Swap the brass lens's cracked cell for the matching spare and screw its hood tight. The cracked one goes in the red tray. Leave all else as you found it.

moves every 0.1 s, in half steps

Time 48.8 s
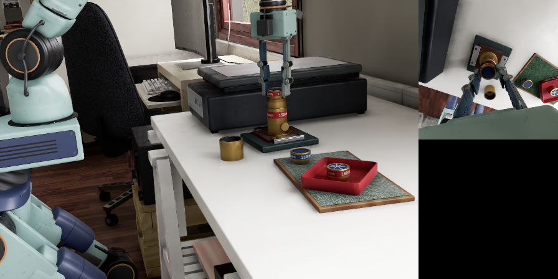C516 R536561569500600500580500440041e462459533

R500510500
R500508500
hold
hold
R500500500
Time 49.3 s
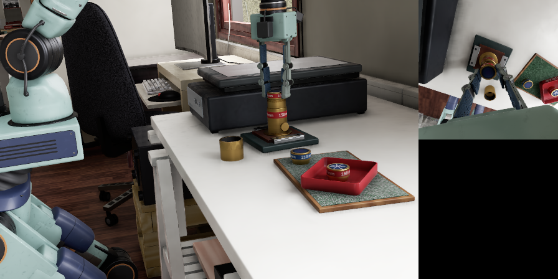C516 R536561569500600500580500440041e463459533

hold
hold
hold
R500500500500500500513
hold
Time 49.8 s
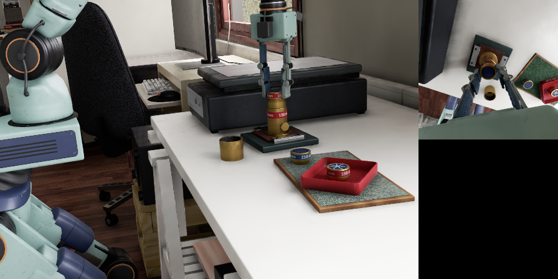C516 R536561569500600500580500440041e463459533

hold
hold
R500498500500498500514
R500488500500492500500
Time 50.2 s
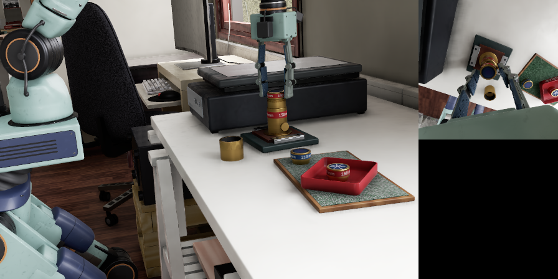C516 R536561569500600500580500440060e463459533

R497476497500486500500
R487468489500476500500
R474470478500466500500
R454484462500462500500
